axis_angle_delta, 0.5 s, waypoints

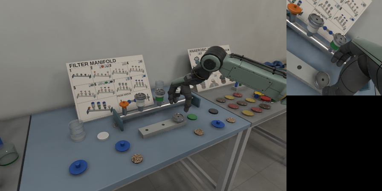R 548 -8 109, 0 0 -100, 90 -44 0, 69, tips 19 12 148, 31 100 150, 8 100 150, -13 49 79. Camera 293 628 473, 53 -73 -43, -81 -58 0

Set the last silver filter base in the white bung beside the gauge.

position: -0.1 0.0 -6.5; gripper: 6.9; thumb: 0.0 0.0 0.0; index: 0.0 0.0 0.0; ring: 0.0 0.0 -0.1
